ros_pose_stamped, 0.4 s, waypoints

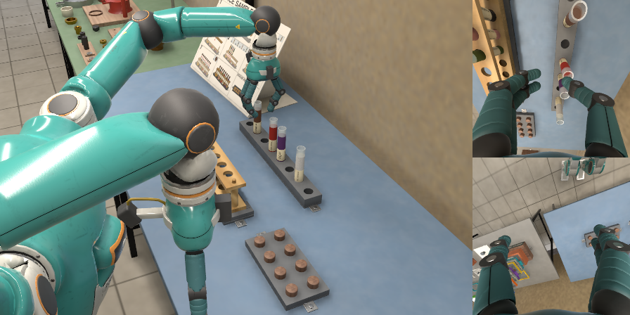R 328 -293 344, 0 0 -100, 0 100 0, 126, tips 0 -75 146, 12 74 147, -12 74 147. L 521 420 168, -2 -2 -100, 96 29 -3, 33, tips 0 25 145, 12 -24 146, -12 -25 147. Base. Camera 336 -743 856, 8 81 -58, 99 -11 -1
right_pose: {position: {x: 0.3276, y: -0.2931, z: 0.3438}, orientation: {x: 0.000, y: 1.000, z: 0.000, w: 0.000}}
right_gripper: {position: 0.1261}
right_thumb: {thumb_x: 0.0000, thumb_y: -0.0749, thumb_z: 0.1456}
right_index: {index_x: 0.0115, index_y: 0.0736, index_z: 0.1467}
right_middle: {middle_x: -0.0115, middle_y: 0.0736, middle_z: 0.1467}
left_pose: {position: {x: 0.5211, y: 0.4201, z: 0.1677}, orientation: {x: -0.594, y: -0.804, z: 0.015, w: 0.002}}
left_gripper: {position: 0.0326}
left_thumb: {thumb_x: 0.0000, thumb_y: 0.0254, thumb_z: 0.1452}
left_index: {index_x: 0.0115, index_y: -0.0240, index_z: 0.1464}
left_middle: {middle_x: -0.0115, middle_y: -0.0247, middle_z: 0.1469}
base: {forward: 0.0000, left: 0.0000, turn_left: 0.000}

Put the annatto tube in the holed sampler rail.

right_pose: {position: {x: 0.3277, y: -0.2930, z: 0.3438}, orientation: {x: 0.000, y: 1.000, z: 0.001, w: 0.000}}
left_pose: {position: {x: 0.5570, y: 0.4263, z: 0.1562}, orientation: {x: -0.594, y: -0.804, z: 0.004, w: -0.001}}
left_gripper: {position: 0.0327}
left_thumb: {thumb_x: 0.0000, thumb_y: 0.0250, thumb_z: 0.1452}
left_index: {index_x: 0.0115, index_y: -0.0241, index_z: 0.1463}
left_middle: {middle_x: -0.0115, middle_y: -0.0251, middle_z: 0.1468}
base: {forward: -0.0001, left: 0.0001, turn_left: 0.000}
